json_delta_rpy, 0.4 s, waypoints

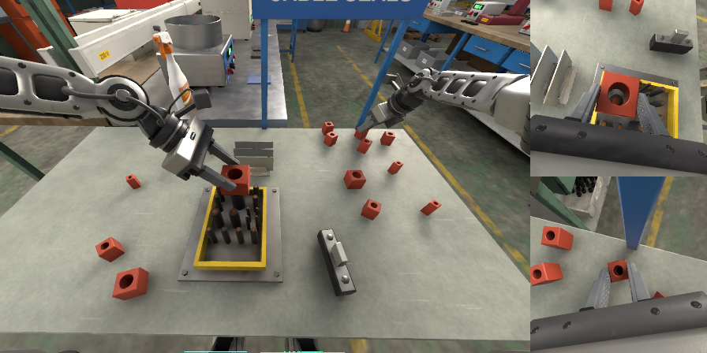R 676 -350 45, 43 22 -87, 45 -89 0, 27. L 382 73 129, -1 -66 -75, -100 1 0, 55. Base. Head 0 49. Camera 118 1 419, 66 0 -75, 0 -100 0

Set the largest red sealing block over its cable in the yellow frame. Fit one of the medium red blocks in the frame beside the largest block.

{"right": {"position": {"x": 0.1, "y": -0.4, "z": -0.2}, "grip": 0.18}, "left": {"position": {"x": -2.8, "y": 2.8, "z": -21.9}, "rotation": {"roll": 0.3, "pitch": 0.0, "yaw": -0.1}, "grip": 0.45}, "base": {"forward": -0.2, "left": 0.0, "turn_left": 0.0}}
